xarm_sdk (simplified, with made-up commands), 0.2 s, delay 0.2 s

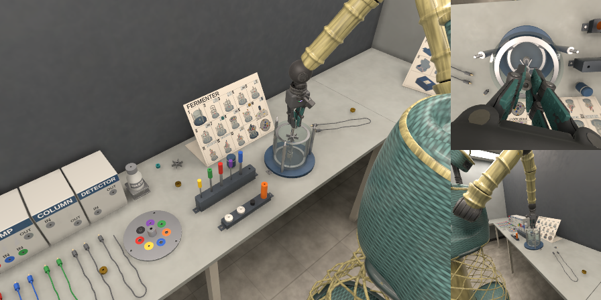R 622 -158 226, -1 -1 -100, 40 92 -1, 12. Base. Camera -48 782 1112, 56 -47 -68, -66 -75 -3
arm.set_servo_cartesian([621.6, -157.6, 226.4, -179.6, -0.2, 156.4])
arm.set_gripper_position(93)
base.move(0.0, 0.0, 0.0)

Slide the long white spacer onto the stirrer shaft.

arm.set_servo_cartesian([621.9, -156.9, 170.8, -179.6, -0.1, 156.5])
arm.set_gripper_position(0)
